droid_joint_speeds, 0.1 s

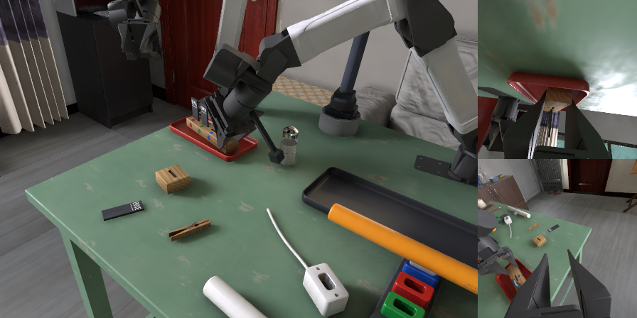R joints -66 -9 125 76 27 76, 295 -406 206, 78 45 -44, 50 -87 1, 35. L joints 61 40 78 34 60 -43, 259 -182 20, -24 -60 -77, 93 -37 0, 36. Camera 854 173 429, -74 -40 -55, -50 87 4

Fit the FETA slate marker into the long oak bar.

[0.00, 0.00, 0.00, 0.00, 0.00, 0.00, 0.54, 0.00, 0.00, 0.00, 0.00, 0.00, 0.00, 0.33]
